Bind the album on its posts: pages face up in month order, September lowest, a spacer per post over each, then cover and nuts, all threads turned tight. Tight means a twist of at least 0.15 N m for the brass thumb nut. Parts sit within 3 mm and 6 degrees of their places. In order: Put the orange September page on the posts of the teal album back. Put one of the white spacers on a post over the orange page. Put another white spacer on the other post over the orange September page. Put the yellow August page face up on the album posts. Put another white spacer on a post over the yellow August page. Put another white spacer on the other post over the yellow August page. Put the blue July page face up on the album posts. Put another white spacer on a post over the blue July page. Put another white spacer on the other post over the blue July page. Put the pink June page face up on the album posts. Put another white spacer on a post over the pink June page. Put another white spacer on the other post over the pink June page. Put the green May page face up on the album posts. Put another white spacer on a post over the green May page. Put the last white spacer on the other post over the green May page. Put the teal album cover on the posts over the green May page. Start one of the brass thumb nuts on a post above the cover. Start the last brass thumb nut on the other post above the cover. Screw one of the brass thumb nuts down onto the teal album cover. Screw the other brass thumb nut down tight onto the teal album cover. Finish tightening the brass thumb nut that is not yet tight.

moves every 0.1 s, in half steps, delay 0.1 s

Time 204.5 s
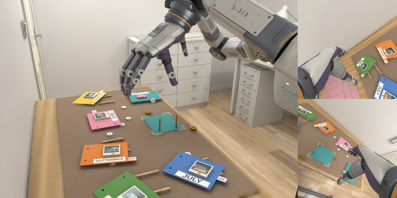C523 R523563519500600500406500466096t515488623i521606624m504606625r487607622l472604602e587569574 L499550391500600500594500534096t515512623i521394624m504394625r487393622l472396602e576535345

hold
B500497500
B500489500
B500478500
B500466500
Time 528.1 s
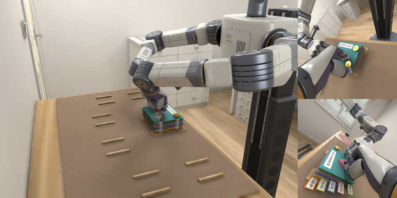C523 R504611495517586452529449419000t521544581i517550625m506543575r490540566l478539560e507566614 L507611473500600502440501420016t516468624i524437625m506437625r490457556l478458551e555548411

L500502503497618502500e435494585
L500502503498618501500
L500502500497618500500e456486573
L500502500497616500500
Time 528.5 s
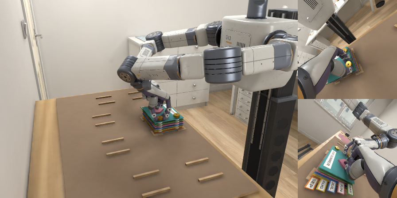C523 R504611495517586452529449419000t521544581i517551625m506543575r490540566l478539560e507567614 L507611474500600502402500482016t517469624i524437625m506437624r490457556l478458551e544547427

L500502500497610502500
L500500500497592502500e487480531
L499500498497570502500
L499500498498542501500t497488496
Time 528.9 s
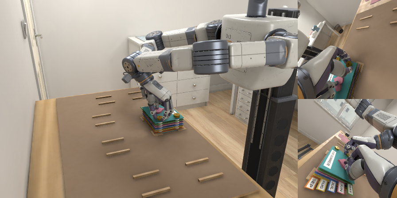C523 R504611495517586452529449419000t521544581i517551625m506543575r490540566l478539560e507567614 L507611474500600502416499555016t517468624i524437625m506437625r490457556l478458551e541543434

hold
hold
hold
Lt499495498i499502499m500502499
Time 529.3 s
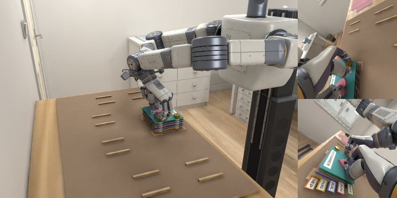C523 R504611495517586452529449419000t521544581i517551625m506543575r490540566l478539560e507567614 L507611474500600501421499561016t515468624i524437625m506437625r490457556l478458551e541543434

Lt501500500i500499500m500499500
Lt501502500i500497500m500498500
Lt500504500i500496500m500496500
hold
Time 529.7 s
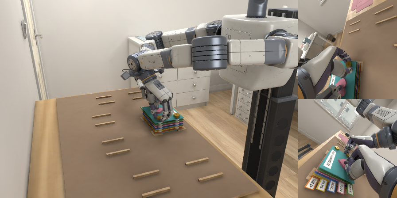C523 R504611495517586452529449419000t521544581i517551625m506543575r490540566l478539560e507567614 L507611474500600501421499561022t516471624i524434625m506434625r490457556l478458551e541543434

Ri500502500 Lm500498500
Lt500502500i500499500r500500503l500502504
Li500499500m500499500r500501504l500501503
Lr500502507l501502506
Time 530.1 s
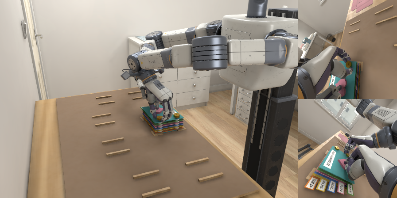C523 R504611495517586452529449419000t521544581i517550625m506543575r490540566l478539560e507567614 L507611474500600501421499561027t515474624i524432625m506432625r490458559l478459554e541543434

Ri499503500 Lt500501501r500501504l501500503
L500502500500484500500r500499504l500500503
L500502500500458500500r500500502l500500502
L499502498500428500500r500500502e504512486
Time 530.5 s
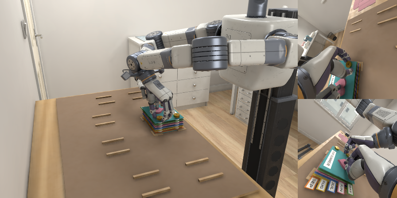C523 R504611495517586452529449419000t521544581i517551625m506543575r490540566l478539560e507567614 L507611474499600501413499550028t515475625i524432625m506431625r490458564l478460558e541544433

L499502498502404499500
L499502498502390499500r500501501l501500501e522520454
Re500496500 L500502497502384499500r500501501e532516441
L500502497502382499500l501501501
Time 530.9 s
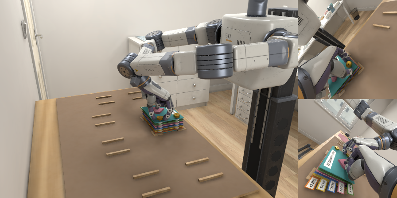C523 R504611495517586452529449419000t521544581i517551625m506543575r490540566l478539560e507566614 L507611474499600501403499478028t515475625i524432625m506431625r490460565l479460559e545547425

Re498502501 L502502499502382499500e553506422
L500502500502384499500
L500500500502382499500e573490419
L503502500502384499500t502498499i499499501
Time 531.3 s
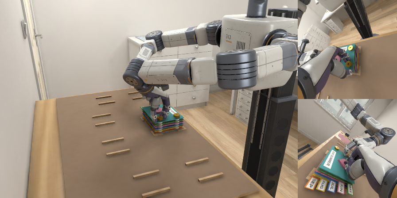C523 R504611495517586452529449419000t521544581i517551625m506543575r490540566l478539560e507566614 L507611473500600500453500412031t514478625i524432625m506431625r490460566l479461559e557547409

L503502500503384500500t502497499m500500501e576472434
L500500500501394502500
L500502500501406502500i500498500
L500502503503418500500i500498500e533438487
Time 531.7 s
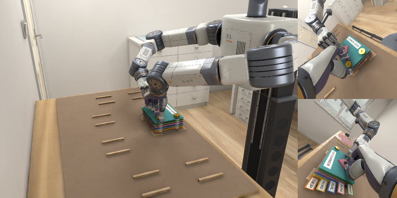C523 R504611495517586452529449419000t521544581i517550625m506543575r490540566l478539560e507566614 L508611473500600500527500404028t515475624i523432625m506431625r490460566l479461559e570540398

L500502503503432500500e513420507
L498502501500450500500t500501500e499416524
L497502500499460498500i500501500
L499502498499464498500
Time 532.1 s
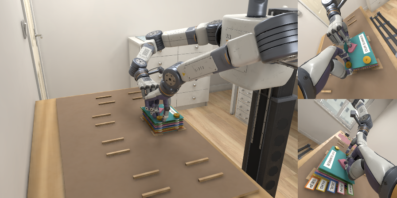C523 R504611495517586452529449419000t521544581i517551625m506543575r490540566l478539560e507566614 L507611474499600501563501422029t515475624i523431625m506432625r490460566l479461559e571524402

L499502498499464498500m500499500e487432541
L502502499500466497500e494472518
L501502502502462499500e505528481
L501504502502442499500e511588453
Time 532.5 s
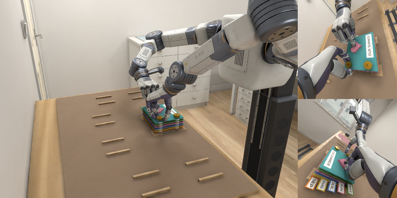C523 R504611495517586452529449419000t521544581i517551625m506543575r490540566l478539560e507566614 L508611474500600501581500441030t515475624i523432625m506430625r490460566l479461559e570518405

Ri500502500 L498502497500420500500e500602462
L496502495499404498500
L494502499499394498500m499501500
Ri499503500 L496502501499384498500e425518557
